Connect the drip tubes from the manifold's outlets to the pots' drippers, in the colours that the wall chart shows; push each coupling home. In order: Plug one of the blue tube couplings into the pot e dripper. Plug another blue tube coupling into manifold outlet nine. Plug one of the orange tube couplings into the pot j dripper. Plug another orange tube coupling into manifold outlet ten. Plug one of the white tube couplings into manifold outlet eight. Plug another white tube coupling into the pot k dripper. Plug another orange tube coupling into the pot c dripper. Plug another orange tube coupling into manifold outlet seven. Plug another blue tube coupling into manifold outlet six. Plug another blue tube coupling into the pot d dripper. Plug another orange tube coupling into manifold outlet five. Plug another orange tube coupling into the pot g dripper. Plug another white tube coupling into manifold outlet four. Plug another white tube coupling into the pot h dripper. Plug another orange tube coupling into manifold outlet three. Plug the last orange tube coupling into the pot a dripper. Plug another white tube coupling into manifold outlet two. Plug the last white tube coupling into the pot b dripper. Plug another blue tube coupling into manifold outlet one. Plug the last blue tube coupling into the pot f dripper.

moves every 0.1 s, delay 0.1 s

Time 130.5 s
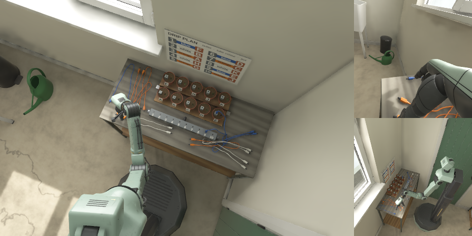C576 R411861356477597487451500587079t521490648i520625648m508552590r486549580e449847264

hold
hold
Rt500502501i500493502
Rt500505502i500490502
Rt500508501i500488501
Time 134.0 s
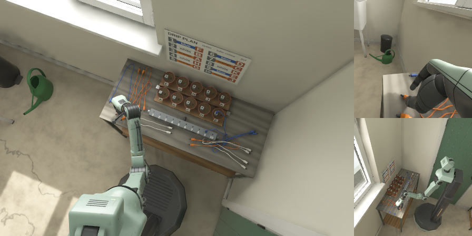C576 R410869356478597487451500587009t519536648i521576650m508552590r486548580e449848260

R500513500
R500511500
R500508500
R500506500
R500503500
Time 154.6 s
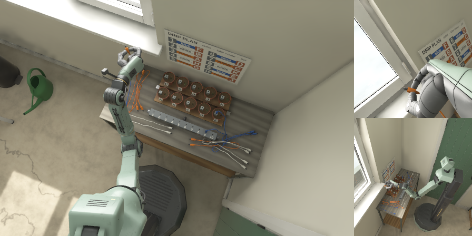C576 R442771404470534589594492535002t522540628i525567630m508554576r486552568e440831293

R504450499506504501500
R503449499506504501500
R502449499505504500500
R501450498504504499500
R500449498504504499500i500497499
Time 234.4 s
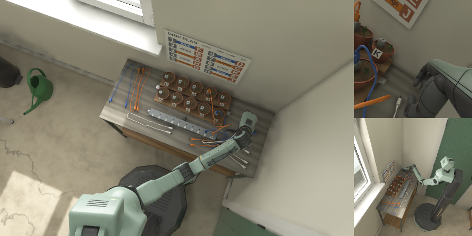C576 R594859336507599511554487583014t522532628i523578630m508552589r487548579e506831261

R500503499503516503500t500502499i500498499m500500499r500500499
R499503498502517504500t500501501i500501501m500500501r500500501
R499503498503517504500
R499504498503517503500
R499504498503517502500
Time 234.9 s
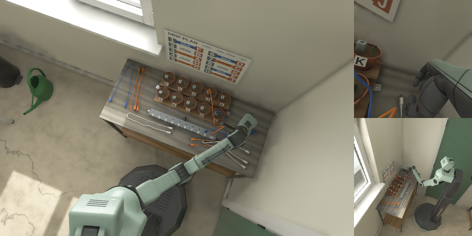C576 R593861336504599515576487564012t523534629i524578631m508552589r487548579e502834261

R499504498503517502500
R498505497503517503500
R498504498504517503500
R498504497504517503500
R498505497503517502500
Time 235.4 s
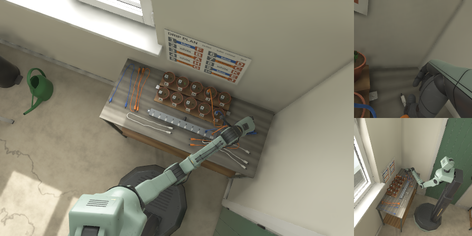C576 R593863335504598521593489534012t523534629i524578631m508552589r487548579e497837261

R498505497503516502500
R498505497504516502500
R498505497504517502500
R498505497504517502500
R498505497504517502500
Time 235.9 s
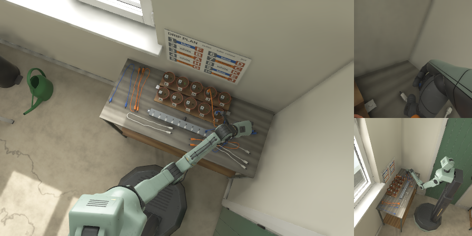C576 R592866333508596527600492501012t523534629i524578631m508552589r487548579e492839262

R497505497504517502500
R497505497504517502500
R497505496504517502500
R497505496504516501500
R497505497503514501500
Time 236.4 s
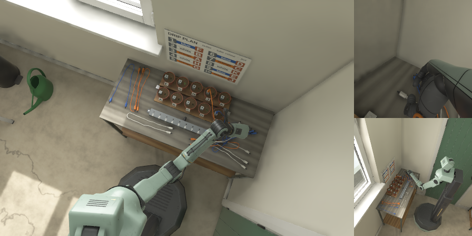C576 R591868331514594532595497469012t523534629i524578631m508552589r487548579e490839264

R498504498502512501500
R499502499502509501500
R499502499502506501500
R499501499501503501500
hold
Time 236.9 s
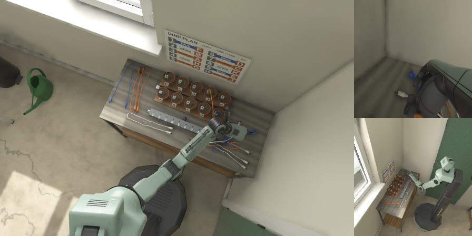C576 R590870330518593533588500452012t523534629i524578631m508552589r487548579e489839265

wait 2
Rt500499501i499502502m500500501
Rt500492510i498511512m499501512r500499506
Rt501477518i500529519m498511537r499502530
Rt499462517i501536515m497544555r497534560
Rt498464508i505530505m498569545r497567558
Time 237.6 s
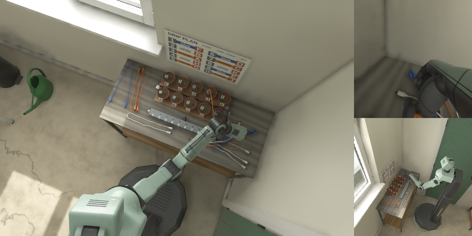C576 R590870330518593533588500452040t523519644i522600648m507556616r486547599e489839266

Rt499480502i505515500m499560522r499567533
Rt498491499r500542506
Rm500511499r500519498
Rt498497499i500503499r500511499
hold
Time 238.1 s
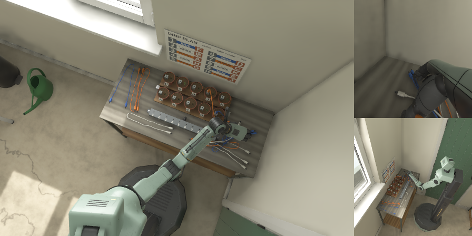C576 R590870330518593533588500452115t520489648i527622650m505624650r484622646e489839266

hold
hold
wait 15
R500495497498500499500
R500489494497499498500
R499482493496498497500
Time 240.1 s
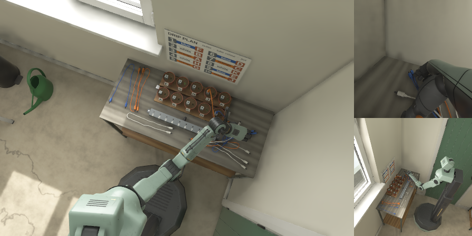C576 R590868329519593531588498452115t519487648i527625649m505625650r484627646e489839265

R496477494495497496500
R491474497494496497500
R487473500494494498500
R485472504496492500500
R484473506497491502500
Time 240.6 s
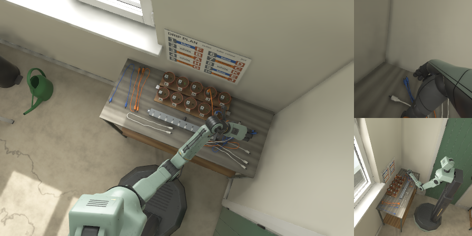C576 R586855327522595524591489460115t519487648i527625649m505625650r484627646e487839266

R483474508498490503500
R483475510499490504500
R482476511499490504500
R481477512499490504500
R480478513499491504500
